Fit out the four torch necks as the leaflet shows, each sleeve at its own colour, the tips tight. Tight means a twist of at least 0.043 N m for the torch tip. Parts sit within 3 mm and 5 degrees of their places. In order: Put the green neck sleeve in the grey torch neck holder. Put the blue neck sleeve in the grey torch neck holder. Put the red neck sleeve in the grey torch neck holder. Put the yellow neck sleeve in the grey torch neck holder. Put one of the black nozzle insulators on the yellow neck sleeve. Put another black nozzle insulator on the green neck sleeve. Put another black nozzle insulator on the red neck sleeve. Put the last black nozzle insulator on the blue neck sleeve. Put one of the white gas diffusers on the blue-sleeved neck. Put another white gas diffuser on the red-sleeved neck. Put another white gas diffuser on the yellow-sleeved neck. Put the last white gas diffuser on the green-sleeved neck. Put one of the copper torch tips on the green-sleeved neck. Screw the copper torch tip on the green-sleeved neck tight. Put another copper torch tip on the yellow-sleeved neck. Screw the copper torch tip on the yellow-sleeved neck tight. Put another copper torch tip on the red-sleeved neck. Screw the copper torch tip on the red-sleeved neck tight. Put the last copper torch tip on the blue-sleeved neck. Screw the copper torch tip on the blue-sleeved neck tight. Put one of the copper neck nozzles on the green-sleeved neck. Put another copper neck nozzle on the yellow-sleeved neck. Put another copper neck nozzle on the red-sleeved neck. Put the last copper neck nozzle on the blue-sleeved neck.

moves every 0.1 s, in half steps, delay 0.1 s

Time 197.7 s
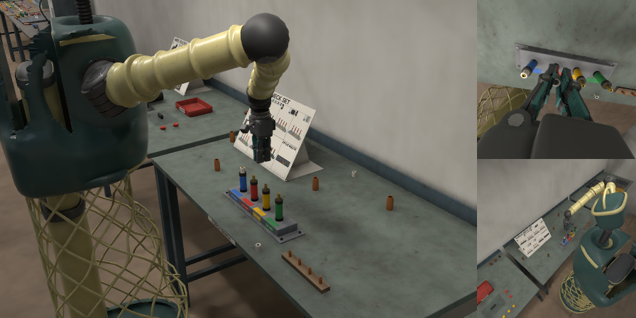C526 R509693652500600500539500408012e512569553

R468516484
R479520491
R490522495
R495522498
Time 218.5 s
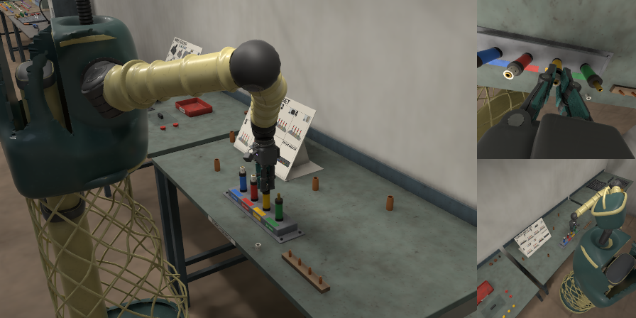C526 R513709631500600500538500408012e506580534

R498504501
R498506501
R500500500
hold
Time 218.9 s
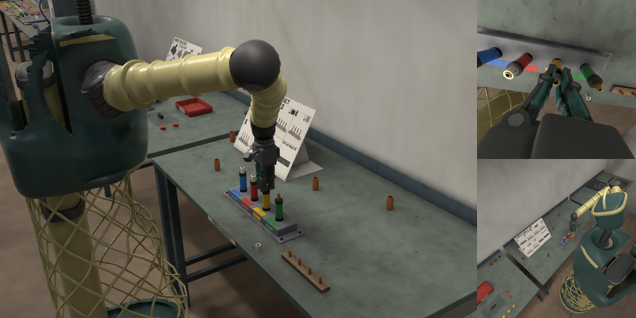C526 R512709631500600500538500408012e506580535

hold
hold
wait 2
R498500501500500500518
hold
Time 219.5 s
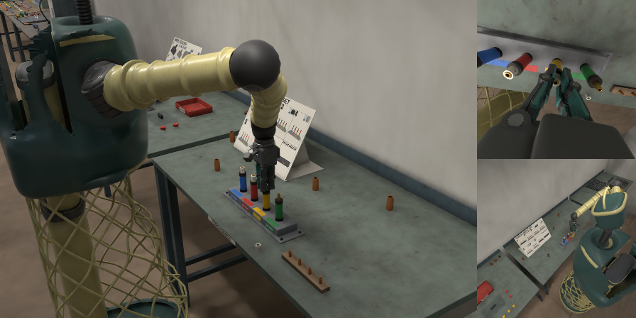C526 R513709631500600500538500408012e506580534

hold
hold
hold
hold
R501490502
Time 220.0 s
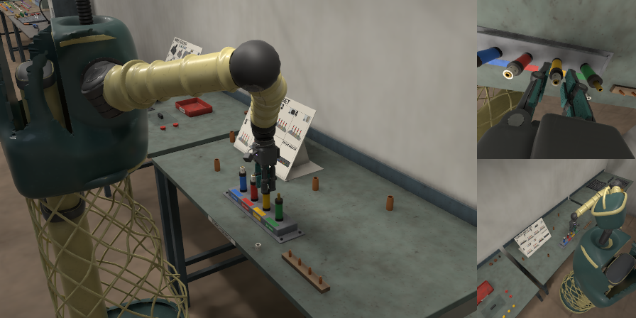C526 R512709631500600500538500408030e506580534

R501480502
R498470501
R497460499
R496456484
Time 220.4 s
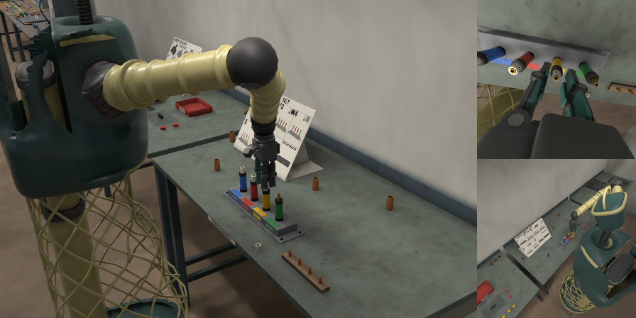C526 R512704631500600500538500408030e504578533

R494458468500500500505
R489474447
R485492431
R486500426498500501496e431542417
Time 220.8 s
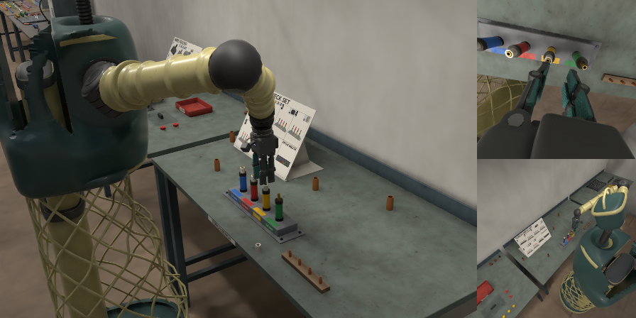C526 R511697622500600500538500408035e495577522

R486500426
R484502427
R484504427
R486508433
